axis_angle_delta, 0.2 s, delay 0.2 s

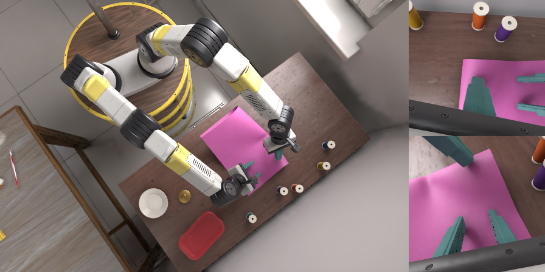R 697 308 18, -6 62 -78, 99 11 0, 44. L 688 413 58, 46 -1 -89, -1 -100 0, 0. Camera 612 124 1188, -11 5 -99, 42 91 0

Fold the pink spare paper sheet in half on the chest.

right position: 0.0 0.0 -0.3; rotation: -1.00 -0.08 0.04 0.2
left position: 0.6 1.9 -3.7; rotation: 0.09 -0.99 0.15 0.4
